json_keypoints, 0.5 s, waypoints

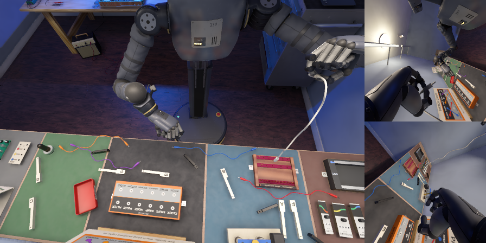R 505 -170 289, 47 -4 -88, 25 97 8, 15, tips 17 26 107, 17 68 108, 6 44 74, -10 40 66, -21 39 60. L 492 215 588, 42 -57 -71, 44 81 -39, 0, tips 20 -35 106, 19 -55 107, 7 -45 62, -10 -43 56, -22 -42 51. Base. Camera 775 -88 944, -46 -4 -88, 3 100 -6
{"right": {"points": [448.0, -164.6, 394.4, 500.5, -186.5, 287.4, 509.1, -152.9, 290.3], "thumb": [16.9, 26.2, 106.5], "index": [17.4, 68.2, 108.1], "middle": [6.0, 43.7, 74.3], "ring": [-10.1, 40.1, 66.4], "little": [-21.4, 39.1, 60.0]}, "left": {"points": [442.0, 283.5, 672.9, 496.5, 223.6, 583.8, 487.8, 207.4, 591.6], "thumb": [20.1, -35.5, 106.5], "index": [18.8, -55.0, 106.6], "middle": [6.6, -44.9, 62.4], "ring": [-10.0, -43.0, 55.7], "little": [-21.7, -41.5, 50.8]}, "base": [0.0, 0.0, 0.000]}

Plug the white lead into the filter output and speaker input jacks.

{"right": {"points": [447.5, -164.7, 394.9, 500.1, -186.9, 287.8, 508.8, -152.6, 290.9], "thumb": [16.8, 26.1, 106.5], "index": [17.4, 67.7, 108.3], "middle": [6.0, 43.8, 73.7], "little": [-20.9, 39.1, 60.4]}, "left": {"points": [450.4, 137.8, 705.6, 484.3, 95.9, 597.9, 472.8, 80.1, 602.3], "thumb": [19.9, -48.5, 100.2], "index": [22.1, -42.4, 98.2], "ring": [-10.2, -42.4, 56.2], "little": [-21.3, -41.5, 50.8]}, "base": [-0.1, 0.0, 0.000]}
